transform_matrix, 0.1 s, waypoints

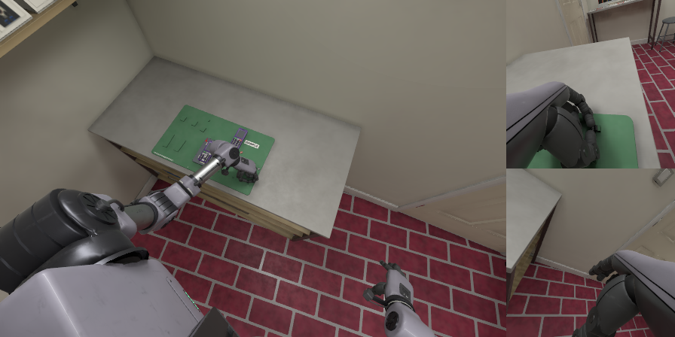R 428 -319 131, 0 0 -100, 100 0 0, 96, tips 15 -12 123, 26 105 124, 5 106 125, -16 106 122, -40 102 103. L 395 265 7, -26 -23 -94, -76 65 5, 0, tips 15 -37 109, 22 -56 110, 5 -43 74, -11 -40 66, -27 -37 60. Base. Head 45 68. Camera 201 40 889, 27 27 -92, 70 -71 0
right matrix: 0.001 1.000 -0.003 0.428 1.000 -0.001 -0.001 -0.319 -0.001 -0.003 -1.000 0.131; gripper: 0.096; thumb: 0.015 -0.012 0.123; index: 0.026 0.105 0.124; middle: 0.005 0.106 0.125; ring: -0.016 0.106 0.122; little: -0.040 0.102 0.103
left matrix: -0.596 -0.762 -0.256 0.395 -0.727 0.646 -0.232 0.265 0.342 0.048 -0.939 0.007; gripper: 0.000; thumb: 0.015 -0.037 0.109; index: 0.022 -0.056 0.110; middle: 0.005 -0.043 0.074; ring: -0.011 -0.040 0.066; little: -0.027 -0.037 0.060
base: 0.000 0.000 0.000
head: 0.777 1.181

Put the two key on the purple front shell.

right matrix: -0.006 1.000 0.001 0.428 1.000 0.006 0.010 -0.319 0.010 0.001 -1.000 0.131
left matrix: -0.591 -0.767 -0.249 0.395 -0.735 0.640 -0.226 0.266 0.332 0.050 -0.942 0.008; thumb: 0.016 -0.039 0.107; index: 0.022 -0.052 0.108; middle: 0.005 -0.043 0.072; ring: -0.011 -0.040 0.064; little: -0.027 -0.037 0.058
head: 0.765 1.181
